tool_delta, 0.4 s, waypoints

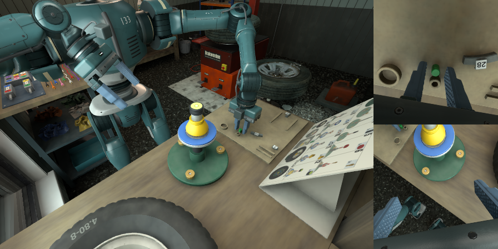R -173 236 418, 54 84 -2, -5 1 -100, 110. L 195 498 529, 0 100 0, 67 0 -74, 28. Base. Camera 526, -4 66 75, 100 6 0

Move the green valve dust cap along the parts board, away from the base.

R500500500 L500500500500500500481 B500500500
